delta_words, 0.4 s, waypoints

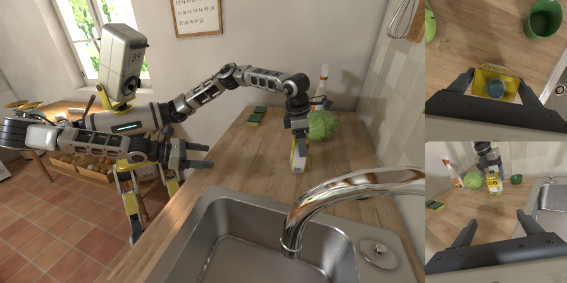R -49 350 510, 94 31 16, 17 0 -99, 87. L 272 367 557, 20 98 -6, -30 0 -95, 90. Camera 462, -5 50 86, 100 9 0

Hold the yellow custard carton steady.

R away 1 L down 4
